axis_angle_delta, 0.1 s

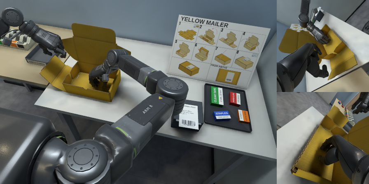R 498 -33 18, 0 -1 -100, 3 100 -1, 23, tips 15 28 124, 21 65 125, 4 66 125, -13 66 122, -28 68 109. L 524 167 143, 22 -1 -98, 4 100 0, 26, tips 16 -18 107, 16 -76 108, 6 -43 74, -10 -41 66, -22 -39 59. Base. Camera -53 -335 712, 63 12 -77, 22 -97 3

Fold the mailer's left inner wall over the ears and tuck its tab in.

right position: 0.0 -0.1 -0.2; rotation: -0.95 0.29 -0.11 0.2; gripper: 2.3; thumb: 0.0 0.0 0.0; index: 0.0 0.0 0.0; middle: 0.1 0.1 0.0; ring: 0.0 0.1 0.0; little: 0.0 0.0 0.0
left position: -0.1 0.5 0.5; rotation: 0.06 1.00 0.00 3.0; gripper: 2.9; thumb: 0.0 0.2 0.0; index: 0.0 -0.1 0.0; middle: 0.0 0.0 0.0; ring: 0.0 0.0 -0.1; little: 0.0 0.0 0.0
